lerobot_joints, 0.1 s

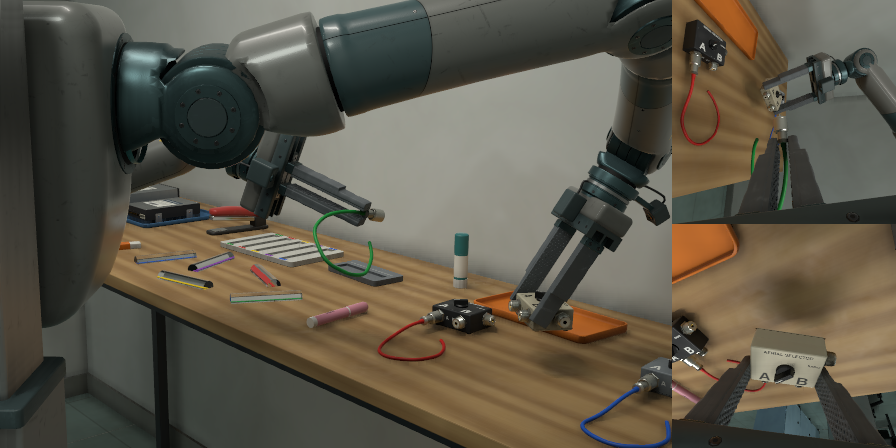R joints 8 107 -43 90 142 -71 54, 344 -626 863, -4 52 -85, -99 -12 -3, 75. L joints 63 -8 -69 86 -82 50 -127, 411 -393 978, -39 -85 -34, -11 -33 94, 12. Torso joints 636. Camera -847 -363 1218, 98 0 -20, 0 -100 0
{"right_j1.pos": 8.0, "right_j2.pos": 107.4, "right_j3.pos": -43.1, "right_j4.pos": 89.7, "right_j5.pos": 142.1, "right_j6.pos": -70.9, "right_j7.pos": 54.3, "right_grip.pos": 58, "left_j1.pos": 62.8, "left_j2.pos": -8.3, "left_j3.pos": -69.4, "left_j4.pos": 86.3, "left_j5.pos": -81.8, "left_j6.pos": 50.3, "left_j7.pos": -126.6, "left_grip.pos": 9, "t1.pos": 635.8}

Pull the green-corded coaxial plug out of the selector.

{"right_j1.pos": 6.0, "right_j2.pos": 104.6, "right_j3.pos": -43.1, "right_j4.pos": 88.2, "right_j5.pos": 139.5, "right_j6.pos": -69.0, "right_j7.pos": 55.7, "right_grip.pos": 50, "left_j1.pos": 62.8, "left_j2.pos": -8.4, "left_j3.pos": -69.4, "left_j4.pos": 86.3, "left_j5.pos": -81.9, "left_j6.pos": 50.2, "left_j7.pos": -126.6, "left_grip.pos": 0, "t1.pos": 635.9}
